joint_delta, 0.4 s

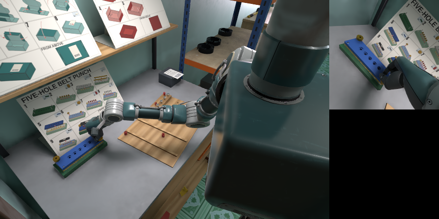R joints 16 27 -23 96 13 -65 30, 572 -189 67, 2 1 -100, 100 -8 2, 0, tips 23 50 118, 17 54 124, 7 45 63, -10 43 56, -22 42 51. Torso joints 814. Base. Camera 141 264 736, 20 -73 -66, -96 -29 3

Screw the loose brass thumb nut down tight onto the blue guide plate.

R502498500498500499499500t496513492i505474486m500500500r500500500l500500500 B500500499
